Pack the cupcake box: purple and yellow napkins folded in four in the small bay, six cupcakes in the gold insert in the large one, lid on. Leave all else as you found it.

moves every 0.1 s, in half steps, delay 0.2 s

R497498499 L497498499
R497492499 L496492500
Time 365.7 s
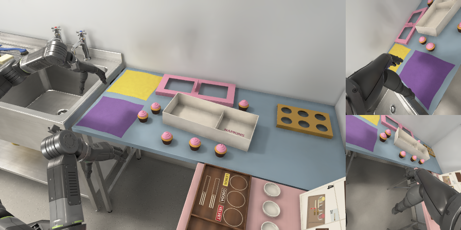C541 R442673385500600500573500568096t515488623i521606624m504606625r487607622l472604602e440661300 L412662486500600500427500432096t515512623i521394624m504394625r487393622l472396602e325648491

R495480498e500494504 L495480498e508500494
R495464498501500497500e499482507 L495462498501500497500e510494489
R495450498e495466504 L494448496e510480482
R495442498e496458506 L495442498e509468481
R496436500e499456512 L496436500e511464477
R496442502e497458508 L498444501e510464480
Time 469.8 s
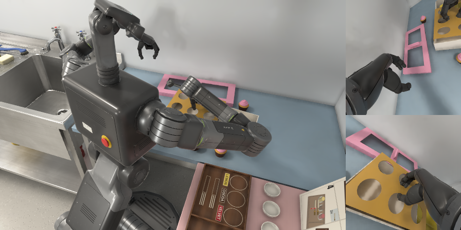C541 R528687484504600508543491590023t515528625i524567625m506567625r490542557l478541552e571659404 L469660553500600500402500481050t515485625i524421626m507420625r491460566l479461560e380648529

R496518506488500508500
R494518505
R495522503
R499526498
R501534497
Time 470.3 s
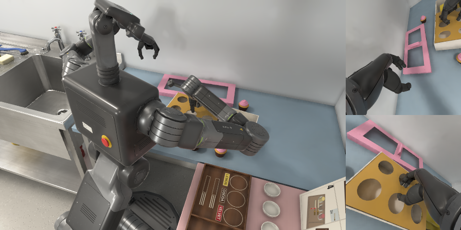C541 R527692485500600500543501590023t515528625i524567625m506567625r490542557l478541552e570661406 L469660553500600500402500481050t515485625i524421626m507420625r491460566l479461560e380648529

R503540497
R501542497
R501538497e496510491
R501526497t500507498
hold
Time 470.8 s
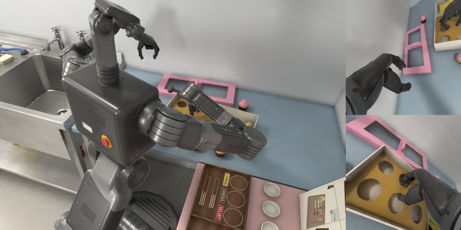C541 R527701485500600500543500590023t515528625i524567625m506567625r490542557l478541552e569665403 L469660553500600500402500481050t515485625i524421626m507420625r491460566l479461560e380648529

hold
hold
Rt500505499m500497499 L507510468500506500500t500503500i500498500m500498500
Rt500502500i500499500m500499500 L514524439500512500500t500506500i500494500m500494500
Rt500499500i500501500m500501500 L520540409500516500500
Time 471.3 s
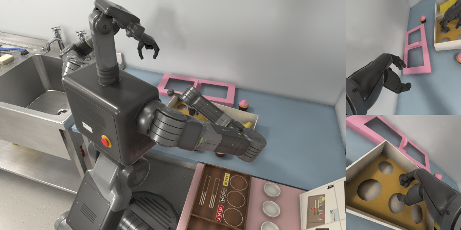C541 R527704485500600500543500590023t515528624i524567625m506567625r490542557l478541552e569665403 L469660553500600500402500481050t515486625i524421626m507420625r491460566l479461560e379648529

R499492498t500499500i500502500m500502500 L522542400500518500500
R499468498t500498500i500502500m500502500 L522546391500520500500
R499438498t500498500i500503500m500503500 L524546390500520500500
R501414497t500494500i500505500m500506500r500499502l500499501 L522548391500520500500
R505406496500498500500t500489500i500510500m500511500r500499504l500500503 L523548392500520500500
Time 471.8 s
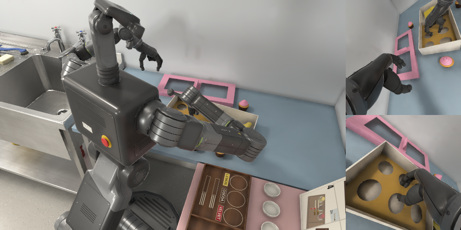C541 R527700485500600500543500590027t515526625i524569626m506569625r490542557l478541552e569663404 L473670531500600500400500495061t515491625i524415626m507415625r491460566l479461560e379653527

R523414478499494498500t500489500i500510500l500499504 L522546395500520500500
R544432458499490498500l500499502 L522544400498520501500
R567456436498486501500r500500502l501498503 L519536412498518501500
R580474426501482502500r500500502l501499503e528456366 L515526432500512500500
R586484419501480502500l501499504e516454349 L508514461500506500500
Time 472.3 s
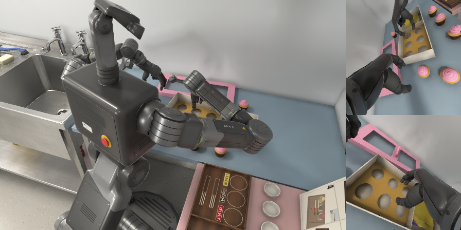C541 R533682480501600500539500592051t515514625i524580626m506580625r490541561l478540555e575654398 L479682507500600500401500511061t515491625i524415626m507415625r491460566l479461560e385662526

R586486419500480500500r500500502l500500502e504452346
R582486420500482500500r500500502l500500502e490446355
R583486422500482500500
R585486421500482500500
R586486423500480500500r500499501 L500498500
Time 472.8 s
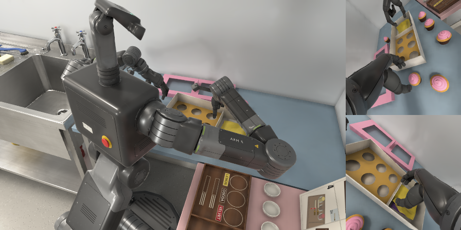C541 R553678461500600500524500597052t515514625i524580626m506580625r490541564l478539559e575642362 L480684500500600500401500515061t515491625i524415626m507415625r491460566l479461560e387664526

R585486421500480500500
R586486423500480500500
R584486424500482500500
R579488428500482500500
R565490439500484500500
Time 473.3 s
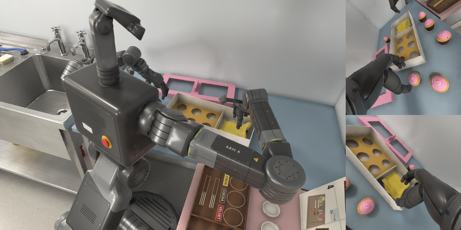C541 R573675443500600500508500600052t515514625i524580626m506580625r490540566l478539560e566629340 L480684500500600500401500515061t515491625i524415626m507415625r491460566l479461560e387664526

R550492455500488500500
R528494474500492500500
hold
hold
hold
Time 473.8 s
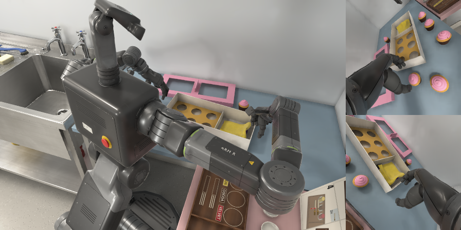C541 R586673431500600501498499600052t515514625i524580626m506580625r490540566l478539560e562624334 L480684500500600500401500515061t515491625i524415626m507415625r491460566l479461560e387664526

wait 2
R497500503 L497500503
R498500505
hold
L499500503
R498498501
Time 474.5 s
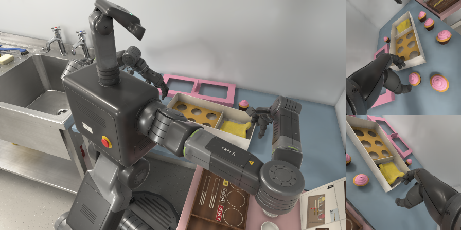C541 R586673431500600501498499600052t515514625i524580626m506580625r490540566l478539560e562625335 L480684500500600500401500515061t515491625i524415626m507415625r491460566l479461560e387664526

hold
L498512501
L498536501
L498558501
L499564503
L499562503
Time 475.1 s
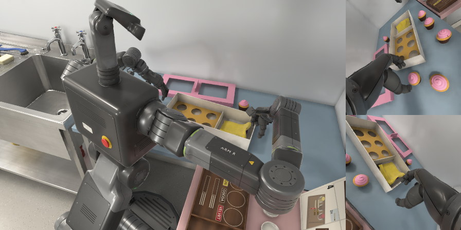C541 R586673431500600501498499600052t515514625i524580626m506580625r490540566l478539560e562625335 L480689500500600500401500515061t515491625i524415626m507415625r491460566l479461560e385666524

L498558501
L498544501
L500524500
hold
R499498503
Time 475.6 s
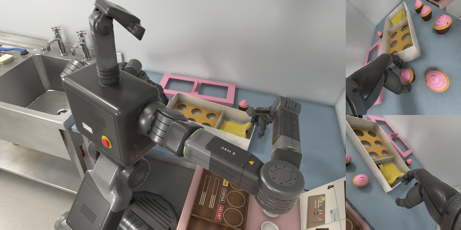C541 R586673431500600501498499600052t515514625i524580626m506580625r490540566l478539560e562625335 L480702500500600500401500515061t515491625i524415626m507415625r491460566l479461560e382670521

hold
R495498503t500498500i500502500m500502500 Lt500497500i500501500m500502500
R472506502500492500500t500495500i500505500m500505500 Lt500491500i500507500m500508500
R444518502500484500500 Lt500487500i500511500m500512500
R412528501500474500500 Lt500489500i500511500m500512500
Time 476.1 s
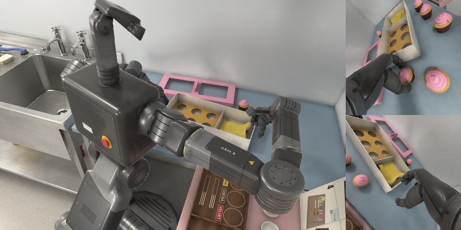C541 R584674431500600501497499600055t515512625i524582626m506582625r490540566l478539560e562624334 L480702500500600500401500515057t515488625i524416626m507417625r491460566l479461560e382670521

R399532500500470500500 Lt500499500i500501500m500501500
R393534501498468501500 Lt501496499i499500499m500500499r500500498l500500498
R395534502500468500500 Lt501495499r500500497l500500497
R410530502500472500500 L499500503t501493499i500503499m500504499
R430522501500478500500 Lt500494499i500504500r500500497l500500497
